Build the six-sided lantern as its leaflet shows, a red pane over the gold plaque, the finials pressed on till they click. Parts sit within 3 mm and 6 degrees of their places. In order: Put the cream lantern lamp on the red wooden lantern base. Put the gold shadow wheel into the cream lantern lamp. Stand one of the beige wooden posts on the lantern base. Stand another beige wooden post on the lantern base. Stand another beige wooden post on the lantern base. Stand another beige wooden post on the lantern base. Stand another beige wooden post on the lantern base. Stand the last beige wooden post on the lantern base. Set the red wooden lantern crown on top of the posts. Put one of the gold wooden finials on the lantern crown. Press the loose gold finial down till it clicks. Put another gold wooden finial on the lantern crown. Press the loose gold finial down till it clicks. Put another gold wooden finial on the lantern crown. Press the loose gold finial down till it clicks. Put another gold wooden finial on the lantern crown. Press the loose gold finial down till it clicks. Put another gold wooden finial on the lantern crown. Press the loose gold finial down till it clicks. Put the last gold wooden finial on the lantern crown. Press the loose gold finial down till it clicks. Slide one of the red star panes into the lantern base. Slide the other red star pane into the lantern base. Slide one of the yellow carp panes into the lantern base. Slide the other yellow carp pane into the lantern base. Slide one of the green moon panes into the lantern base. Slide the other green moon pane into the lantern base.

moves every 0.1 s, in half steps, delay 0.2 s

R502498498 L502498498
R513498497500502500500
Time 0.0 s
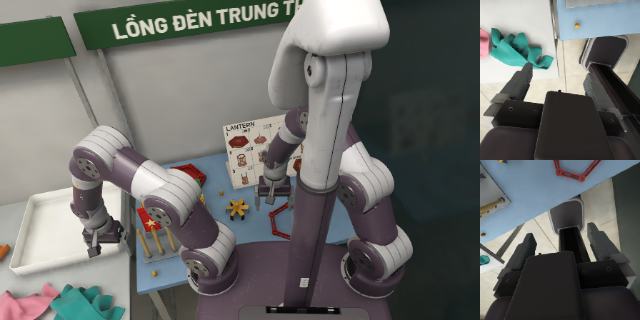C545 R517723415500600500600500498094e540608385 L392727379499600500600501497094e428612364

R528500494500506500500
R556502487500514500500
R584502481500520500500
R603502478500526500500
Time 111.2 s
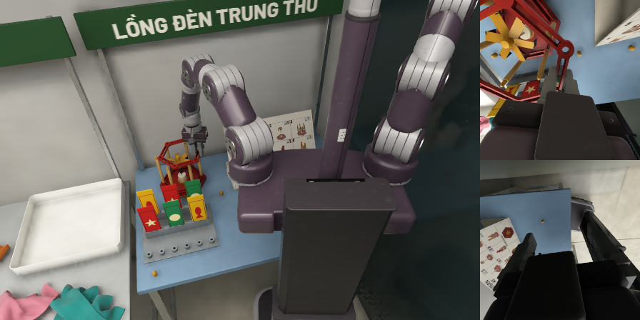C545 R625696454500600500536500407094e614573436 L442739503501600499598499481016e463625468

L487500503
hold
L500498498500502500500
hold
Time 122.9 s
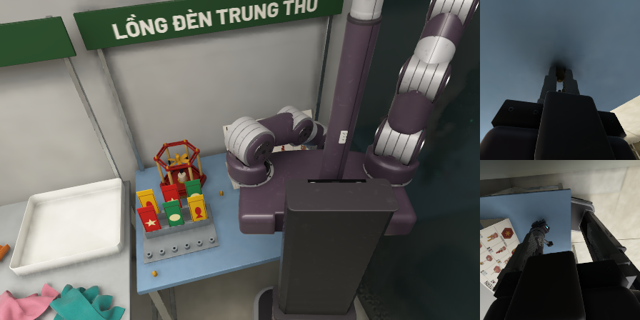C545 R625698454500600500536500407094e614574436 L584794474499600500562500422016e554678450

L471464504500494500500
L445460507500488500500
L420456510498482500500
L405454513498478500500
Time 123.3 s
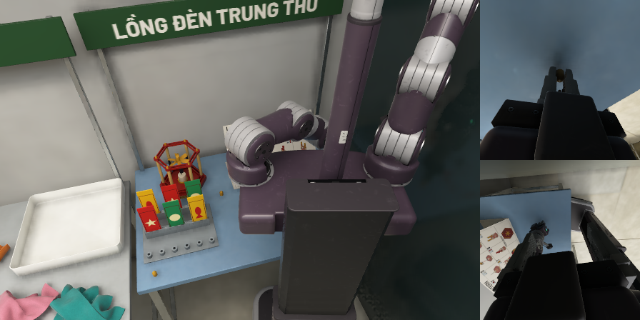C545 R625698454500600500536500407094e614574436 L581789475500600500563500423016e554671452

L399454516500474502500
L399456516500472502500
L399456514500472502500
L399456514500470502500
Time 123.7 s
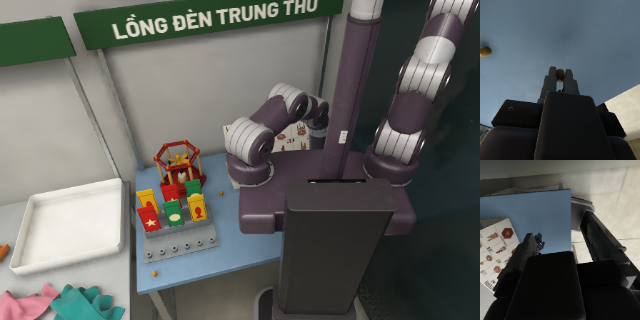C545 R625698454500600500536500407094e614574436 L563779478501600500575499434016e547656460

L399456514500468502500
L399456514500468502500
L397458513500466502500
L397458513498464502500
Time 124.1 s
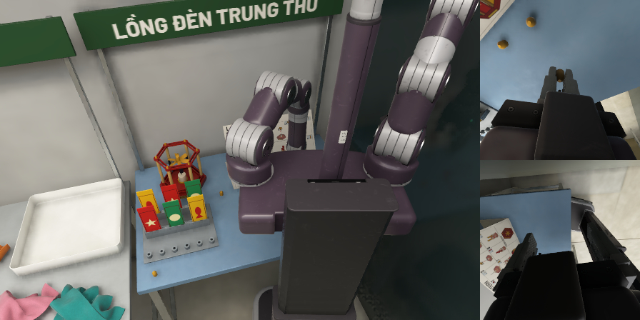C545 R625698454500600500536500407094e614574436 L539769482501600500589499454016e530642470

L399458512498464500500
L399456512500464500500
R498498498 L398456511500464500500
L398458509500462502500
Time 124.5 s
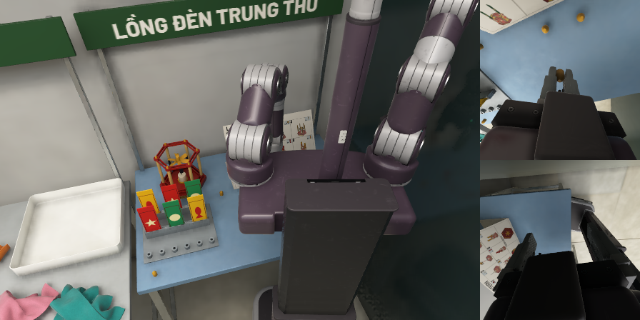C545 R625698454500600500536500407094e614574436 L517760486501600500598499479016e511632473

L398462511500462502500
L398464511500464502500
L396464511500466502500
L396468511500466502500
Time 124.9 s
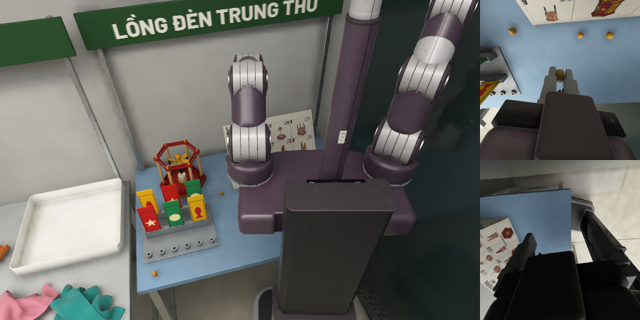C545 R625698454500600500536500407094e614574436 L495751489501600500600499507016e493624473

L393470512500466500500
L393472512500466500500
L391476512500468502500
L391480512500470502500
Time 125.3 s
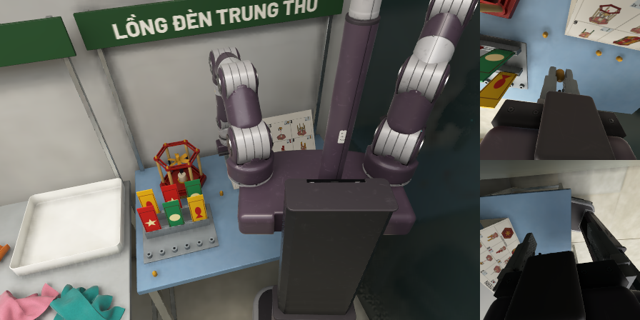C545 R625698454500600500536500407094e614574436 L475745491501600501596499528016e481621470

L392484510500472502500
L394488508500474502500
L403490506500478502500
L419492506500482502500
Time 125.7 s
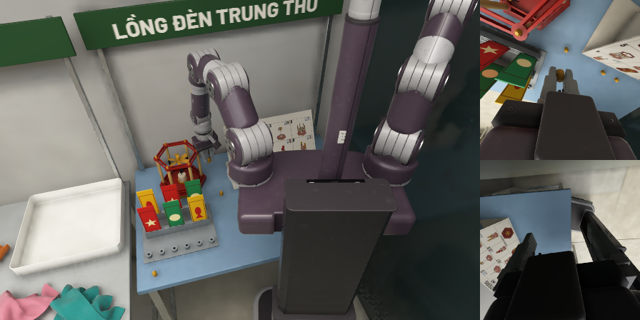C545 R625698454500600500536500407094e614574436 L449740494501600501586499551016e463621466

L442496504500486502500
L465496503500492502500
L484498501
hold
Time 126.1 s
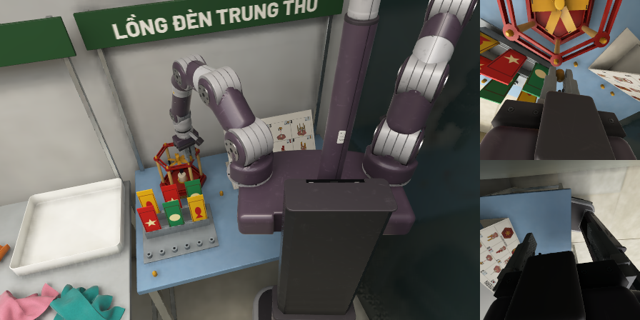C545 R625698454500600500536500407094e614574436 L433739495501600500579499561016e457624464

L500498498
hold
hold
hold
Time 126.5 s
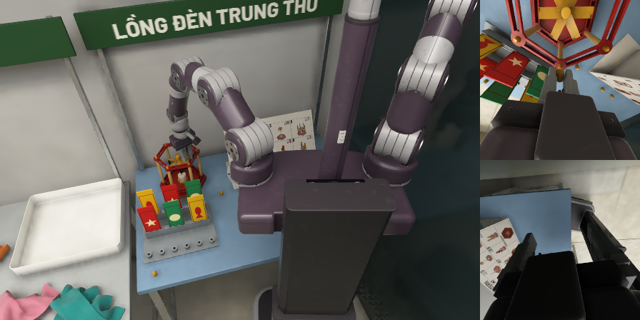C545 R625698454500600500536500407094e614574436 L432739495500600500579500562016e456624464

L502498498
hold
hold
L503498496
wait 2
L500500498
L500504498
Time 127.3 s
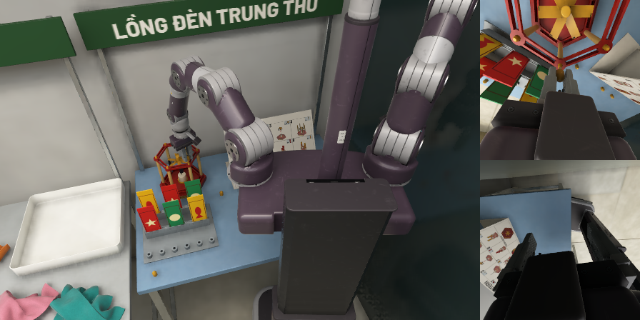C545 R625698454500600500536500407094e614574436 L432739495500600500579500562016e456624464

L502508498
L502508498
L502508498
L502508498
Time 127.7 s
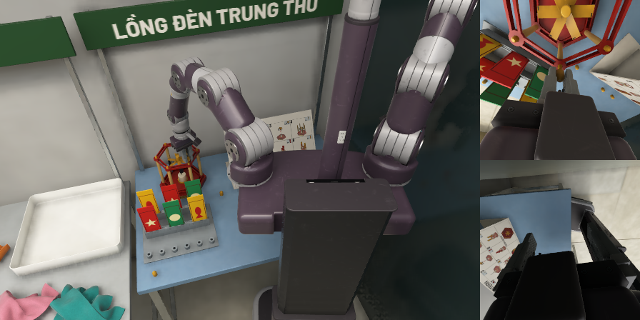C545 R625698454500600500536500407094e614574436 L432741495500600500579500562016e456625464

L500508498
L501508496
L500510498
L500510498
